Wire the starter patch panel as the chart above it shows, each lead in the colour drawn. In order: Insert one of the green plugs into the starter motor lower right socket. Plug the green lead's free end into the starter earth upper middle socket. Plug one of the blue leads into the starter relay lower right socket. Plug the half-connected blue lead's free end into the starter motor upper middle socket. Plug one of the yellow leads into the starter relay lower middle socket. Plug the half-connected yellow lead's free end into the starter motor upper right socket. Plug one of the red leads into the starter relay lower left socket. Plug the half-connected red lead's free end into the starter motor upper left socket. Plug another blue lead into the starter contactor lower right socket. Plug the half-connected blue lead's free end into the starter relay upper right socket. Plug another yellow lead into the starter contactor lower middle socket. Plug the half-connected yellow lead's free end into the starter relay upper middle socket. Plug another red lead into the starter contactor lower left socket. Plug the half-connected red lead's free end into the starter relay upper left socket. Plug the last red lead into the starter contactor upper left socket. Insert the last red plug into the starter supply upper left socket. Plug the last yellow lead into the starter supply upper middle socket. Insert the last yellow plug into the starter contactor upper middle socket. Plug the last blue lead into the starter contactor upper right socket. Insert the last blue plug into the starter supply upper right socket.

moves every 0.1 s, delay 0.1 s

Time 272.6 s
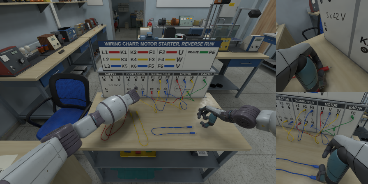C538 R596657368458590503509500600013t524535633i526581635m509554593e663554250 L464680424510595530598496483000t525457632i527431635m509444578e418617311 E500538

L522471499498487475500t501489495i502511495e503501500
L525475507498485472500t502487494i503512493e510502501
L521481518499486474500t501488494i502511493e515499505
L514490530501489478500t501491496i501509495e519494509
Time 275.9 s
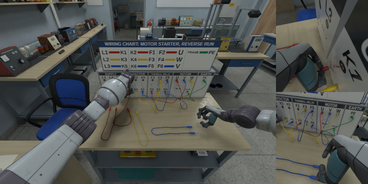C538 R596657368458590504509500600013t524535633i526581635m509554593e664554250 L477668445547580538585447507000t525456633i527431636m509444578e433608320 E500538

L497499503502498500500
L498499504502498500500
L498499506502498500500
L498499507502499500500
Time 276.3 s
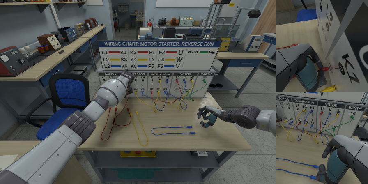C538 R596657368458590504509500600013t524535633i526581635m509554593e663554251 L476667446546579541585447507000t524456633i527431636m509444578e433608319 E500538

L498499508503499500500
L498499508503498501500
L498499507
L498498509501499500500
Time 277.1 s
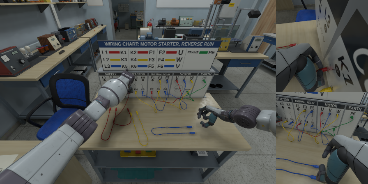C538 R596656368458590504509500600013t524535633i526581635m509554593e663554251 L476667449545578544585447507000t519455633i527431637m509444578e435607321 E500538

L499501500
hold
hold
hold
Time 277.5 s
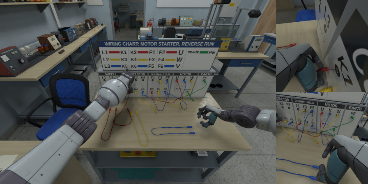C538 R596657368458590503509500600013t524535633i526581635m509554593e664554251 L476667449545578544585447507000t520455633i527431637m509444578e434608320 E500538

hold
L499499500
L498499499
hold
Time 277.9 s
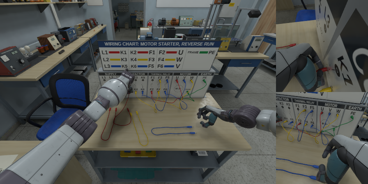C538 R596657368458590503509500600013t524535633i526581635m509554593e663554250 L476667448545578544585447507000t520455633i527431637m509444578e434608319 E500538

L499499498
hold
hold
hold
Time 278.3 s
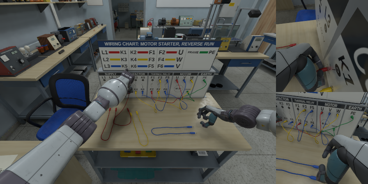C538 R596657368458590503509500600013t524535633i526581635m509554593e663554250 L476667448545578544585447507000t521456633i527431637m509444578e434608319 E500538

Lt506479487
hold
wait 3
L499499500t503489495i503512493
Lt501500500i500501500
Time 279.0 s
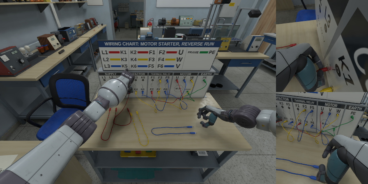C538 R596657368458590503509500600013t524535633i526581635m509554593e663554250 L476667448545578544585447507000t520456633i528431637m509444578e434608319 E500538

L498498499t500501500i499500500
R498500500 L498497497t500501500i498499500
R487501504 L496494490t500501499i499499499
R474502508500501500500 L492489481t500501499i500498499
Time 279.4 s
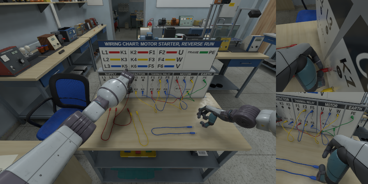C538 R596657368458590503509500600013t524535633i526581635m509554593e663554250 L475666447545578544585447507000t520457633i527430638m509444578e433609319 E500538

R459503513500504499500 L485483470500502500500t500505500i499495499m500500501
R448503516500507499500 L480480462500504501500t502508500i499491499m500501506e454519478
R441504518500511499500 L476479459500511504500t503509501i499490499m500500507e447514477
R438503519500516498500e477524544 L476479459500519507500t503505500m500500507e445507477
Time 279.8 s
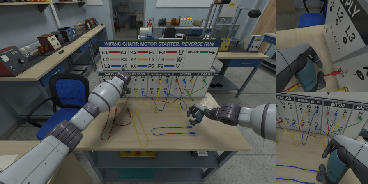C538 R575658375459591507518501598013t524535633i526581635m509554593e658561264 L468657432545579542587450501010t522464633i526422636m509445583e414617310 E500538

R437504519500519498500e470526550 L477482461501525509500m500500507e444502477
R437503520500520498500e463526555 L478483464501529509500t501499500m500501506e445496477
R437505520500521497500e455526558 L478485465502530509500m500501505e446493476
R436505520500521497500e447526560 L478484465503530509500e447490474
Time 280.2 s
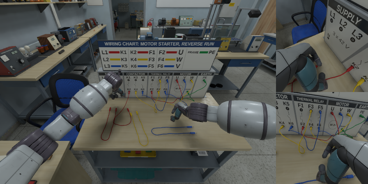C538 R549660384465592517545501589013t524535633i526581635m509555593e643571286 L459650415547584526586463466013t524466633i526418636m509445591e391616300 E500538

R436505519499521497500e440525559 L478485465505529509500m500500502e447488471
R437505518498521497500e434524556 L478484466506529508500
R436504519499520497500e428522553 L478484465506530507500
R436505519498520497500 L479484465507530506500
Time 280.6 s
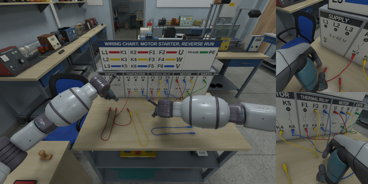C538 R523662392473593525569501572013t524535633i526581635m509555593e617581309 L450644400544589514568477430013t524465633i526418636m509445593e370610288 E500538

R436505519498520497500 L479485465508530505500
R436504520498521497500 L479483466509529505500
R436507520498520498500e409507531 L478484465509529504500
R437510520498517498500e408500526 L478483463509528502500
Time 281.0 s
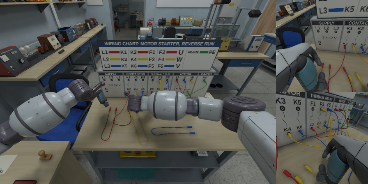C538 R497664401483594528587501549013t524535633i526581635m509555593e582588324 L441638386541591508535492407013t524465633i526418636m509445593e351601271 E500538

R446518519499513498500e418504515 L478483462507523501500
R457530515499508498500e433515504 L478484462505517500500
R475532511500504499500 L482486469503510499500
R490527507 L487489477
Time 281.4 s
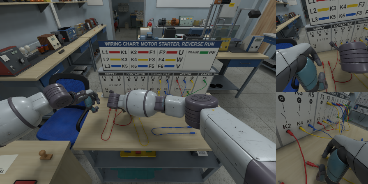C538 R480673407489595528593500537013t524535633i526581635m509555593e558590328 L434632372541591505511500401013t524465633i526418636m509445593e340591258 E500538

R500518504 L494494487
hold
hold
hold
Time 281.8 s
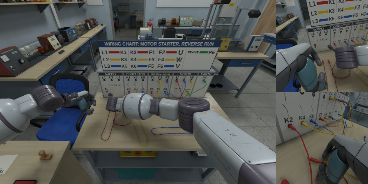C538 R478679409489595529593500536013t524535633i526581635m509555593e551594327 L431630367542591505510501400013t524465633i526418636m509445593e334585251 E500538

hold
hold
R500500500
R499501500
hold
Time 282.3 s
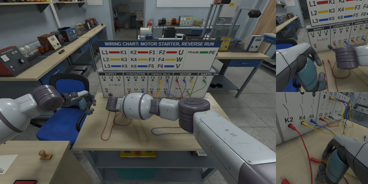C538 R478679409489595529593500536013t524535633i526581635m509555593e551594327 L431630368542591504510500400013t524465633i526418636m509445593e334585251 E500538

hold
hold
R500501505
R500502509
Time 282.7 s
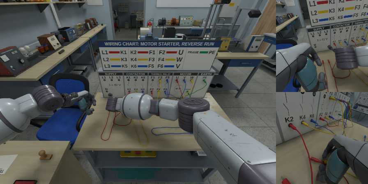C538 R478679408489595529593500536013t524535633i526581635m509555593e551594327 L431630368542591504510500400013t524465633i526418636m509445593e334585251 E500538

R499504512
R499505513
R500508510
R500510505
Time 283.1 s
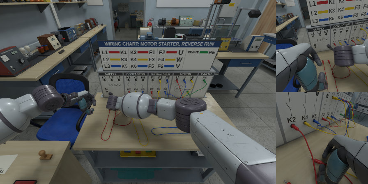C538 R478681414489595529593500536013t524535633i526581635m509555593e547595326 L431630368542591504510500400013t524465633i526418636m509445593e334585251 E500538

R500509502
R500506501
L500499500
R500502500
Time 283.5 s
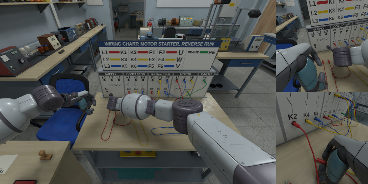C538 R478684415489595529593500536012t524535633i526581635m509555593e545596326 L431630368542591504510500400013t524465633i526418636m509445593e334585251 E500538

hold
hold
Rt500502500i500497500
Rt500503500i501495500
hold
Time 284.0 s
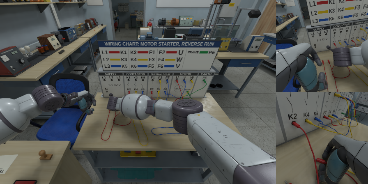C538 R478684415489595529593500536011t524536633i526580635m509555593e545596326 L431630368542591504510500400013t524465633i526418636m509445593e334585251 E500538

Rt500503500i501495500
Ri500495500
Ri500495500
Rt499503500i500495500
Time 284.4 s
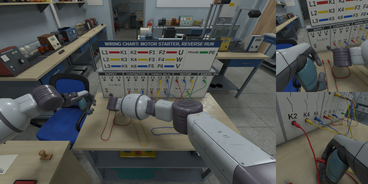C538 R478684415489595529593500536005t525539632i527574635m509555593e545596326 L431630368542591504510500400013t524465633i526418636m509445593e334585251 E500538

R501501500t499503501i500495500
Rt499504501i500495500
Rt500502500i501497499
Rt501509496i502491495m500500497
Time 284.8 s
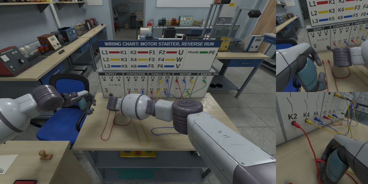C538 R478684415489595529593500536001t525541633i527570636m509555593e545596326 L431630368542591504510500400013t524465633i526418636m509445593e334585251 E500538

Rt501516493i503485491m500499496
Rt502517492i503484490
Rm500500496
Rt502517492i501485491m500500496
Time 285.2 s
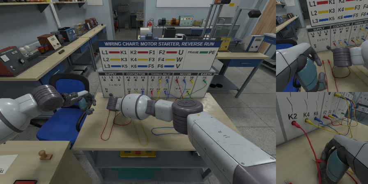C538 R478684415489595529593500536000t524542633i529568635m509554589e545596326 L431630368542591504510500400013t524465633i526418636m509445593e334585251 E500538

Rm500500496
Rm500500496
R501495499
R502485496m500500496
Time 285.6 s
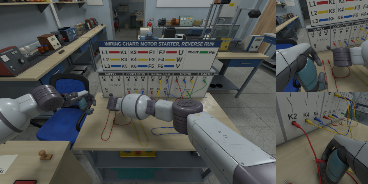C538 R478684415489595529593500536000t524543633i528568635m509554584e545596326 L431630368542591504510500400013t524465633i526418636m509445593e334585251 E500538

R504470488500501500500t503515493i503486492m500500496
R507459475500503500500t502511495i502489494
R510453465500505500500m500501497e532475508
R513452460500506500500t502513494i502488493e530468509
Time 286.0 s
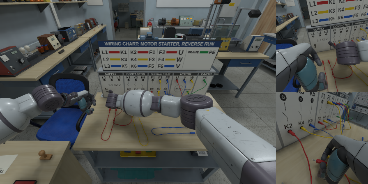C538 R480668405490595531594500533000t524542633i527568635m509554579e557588329 L431629367542591504510500400013t524465633i526418636m509445593e334585251 E500538

R521455461500508499500t503515493i503486492m500502499e529458509
R532458466499509499500t503516492i503485491m500501500e530448509
R544463475499509498500t503517492e533442507
R554469484499509498500e536446502
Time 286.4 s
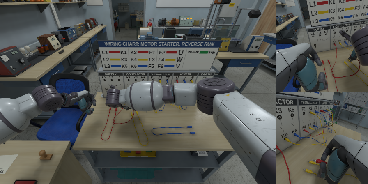C538 R493650391494594533598498522000t524543633i528568635m509556578e571568332 L431630368542591504510500400013t524465633i526418636m509445593e334585251 E500538

R560473492499510498500i502484490e539454497
R562476497499510499500e541465492
R558479508499510499500e532465492
R551481526499510498500e520470494
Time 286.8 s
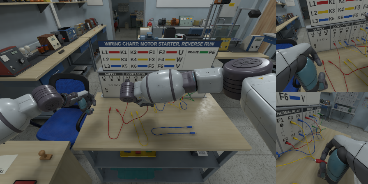C538 R515641389499594534599498510000t524543633i529568635m509556578e583555330 L431630367542591504510500400013t524465633i526418636m509445593e334585251 E500538

R536485544499509498500e502484500
R518494556499509498500t502515492i501486491e482500506
R505497564500509498500t502516492i501485491
R500497567501508499500t503517491i502484490
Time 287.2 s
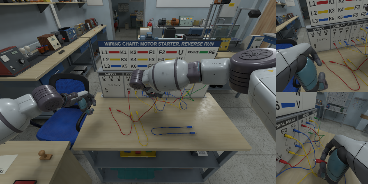C538 R528636411506594533600495495000t524543633i529568635m509556578e581549331 L431629367542591505510500400013t524465633i526418636m509445593e334585251 E500538

R499500563501505499500
R499499557502503499500e456517508
R499498547e462516505
R499500534
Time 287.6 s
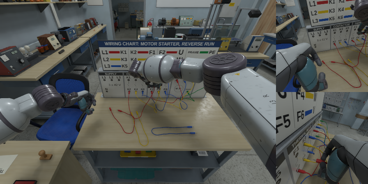C538 R528635435508594532599495489000t524543633i527568636m509556578e563555335 L431629367542591504510500400013t524465633i526418636m509445593e334585251 E500538

R499500521
R500500509
Rt502515492i503485491
R500500500t502511495i502489494m500500499
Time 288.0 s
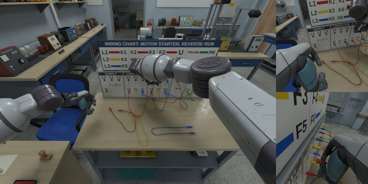C538 R528635441508594533599495489000t524543633i527568636m509556578e558557335 L431630367542591504510500400013t524465633i526418636m509445593e334585251 E500538

Rt502507497i502492496
hold
hold
R500501501m500500501
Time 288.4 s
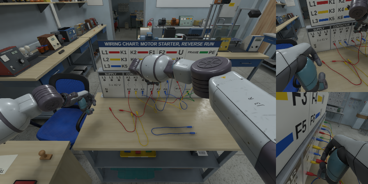C538 R528635441508594534599495490000t524543633i528568636m509556578e558557335 L431630367542591504510500400013t524465633i526418636m509445593e334585251 E500538

hold
hold
hold
R500500500 L513500503
L528500508
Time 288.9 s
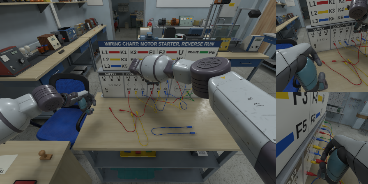C538 R528636441508594534599495490000t524542633i528568636m509556578e557557335 L431630368542591504510500400013t524465633i526418636m509445593e334585251 E500538

L546500513e524526536
L558499517500501500500e532530544
L561499517e538530547
R500500500 L556499516e538526542
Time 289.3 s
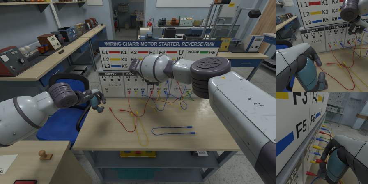C538 R528636441509594534599495490000t524542633i528568636m509556579e558557335 L451629373543590504509500400013t524465633i526418636m509445593e348598269 E500538

L544499511
L530499507
L515500503
L505500501500500500500
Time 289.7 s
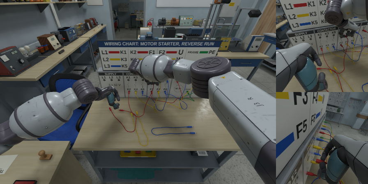C538 R528636441508594534599495490000t524542633i528568636m509556579e557557335 L468629378542591504509500400013t524465633i526418636m509445593e357604279 E500538

hold
L499500500
hold
hold
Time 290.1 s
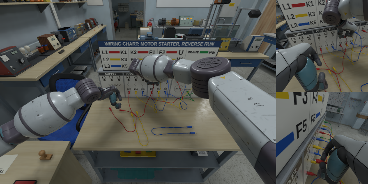C538 R528636441508594534599495490000t524542633i528568636m509556579e557557335 L468629378542591504509500400013t524465633i526418636m509445593e358604279 E500538

R500500501t501509496i501491495
R500499503
R500499505500501500500
R501499506
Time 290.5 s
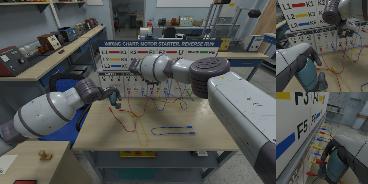C538 R528635442509594534599495489000t524543633i528568636m509556579e556557335 L468629378542591504509500400013t524465633i526418636m509445593e358604279 E500538

R500500505
R500499505500501500500
R500499505
R500499506
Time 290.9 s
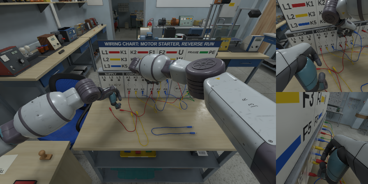C538 R528635444509594533599495488000t524543633i528568636m509556579e553558335 L468629378542591504509500400013t524465633i526418636m509445593e358604279 E500538

R500500506
R500500505
R500500504
Rt502510495i501490494
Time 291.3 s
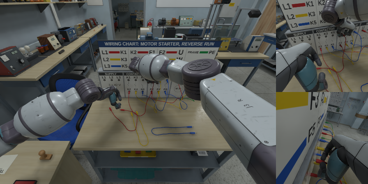C538 R528635446509594533599495488000t524543633i528568636m509556579e550559335 L468629378542591504509500400013t524465633i526418636m509445593e358604279 E500538

Rt503512494i502488493
Rt503514493i503486492
Rt502512494i502488493
Rt502514493i502487492
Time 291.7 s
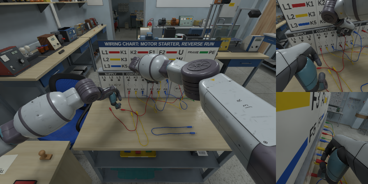C538 R528635446509594534599495488000t524543633i527568636m509556579e550559335 L468629378542591504509500400013t524465633i526418636m509445593e358604279 E500538

Rt503516492i504485490
Rt502512494i502488493m500500499
Rt502510495i502490494
hold
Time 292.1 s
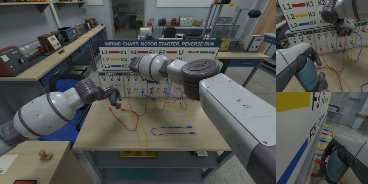C538 R528635446509594534599495488000t524543633i527568636m509556578e550559335 L468629378542591504509500400013t524465633i526418636m509445593e358604279 E500538

Rt502509496i502491495
R500500501501500500500t502510495m500500501
R501499503503500499500i502490494
R501499504504500499500t502512494i502489493
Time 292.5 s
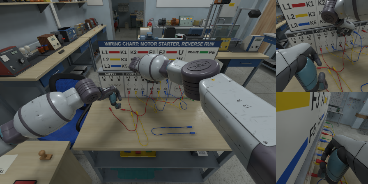C538 R528635447509593535599495488000t523542633i528568636m509556578e550559335 L468629378542591504509500400013t524465633i526418636m509445593e358604279 E500538

R501499505503500500500t503515493i503486492
R501499506503500500500t503517492i503484490
R500499506504500500500t504519490i504482488
R500500507504500499500t505521489i505481487
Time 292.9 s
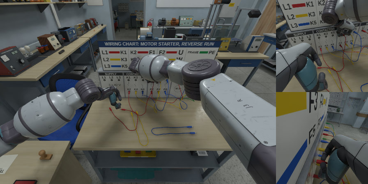C538 R528635448510591540599495488000t522543633i528568636m509556579e551559336 L468629378542591504509500400013t524465633i526418636m509445593e358604280 E500538

R500499508t505521488i504480486
R500499508501500500500
R501499508
R502499509
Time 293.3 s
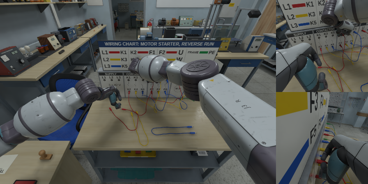C538 R528635450510590542599495488000t520544632i527568636m509556579e549560336 L468629378542591504509500400013t524465633i526418636m509445593e358604280 E500538

R502499510
R501499511
R500502501
hold
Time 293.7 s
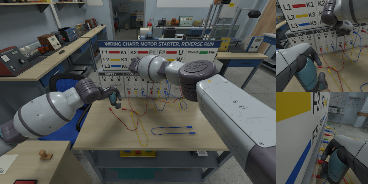C538 R528635451510590542599495487000t519544632i527568636m509556579e549560336 L468629378542591504509500400013t524465633i526418636m509445593e358604280 E500538

hold
L500501500
hold
hold
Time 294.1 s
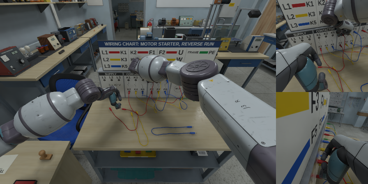C538 R528635450510590542599495488000t519544632i527569636m509556579e549560336 L468629378542591504509500400013t524465633i526418636m509445593e358604280 E500538

R500501500
R500501499
hold
R500501498
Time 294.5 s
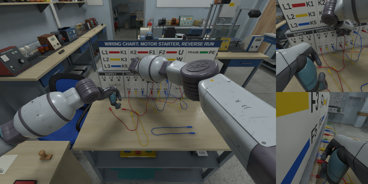C538 R528635450510590542599495488000t520544632i527568636m509556579e550559335 L468629378542591504509500400013t524465633i526418636m509445593e358604279 E500538

hold
hold
R500500500t506517492i504483489 L491506497501501500500
Rt502507497i501493496 L481513495502504501500
Rt500499500i500500501 L472520493507511503500
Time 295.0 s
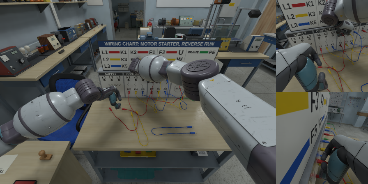C538 R528635450510590542599495488000t520544632i527568636m509556579e549559335 L466631377542591504507501400013t524465633i526418636m509445593e354603276 E500538

R500499497i500501500 L468522492512518504500
R498494489t500499500 L466526491515523504500
R495490481i500501499 L467524491516524503500
R487493477500498500500t500497500i500503499 L471521492515521501500
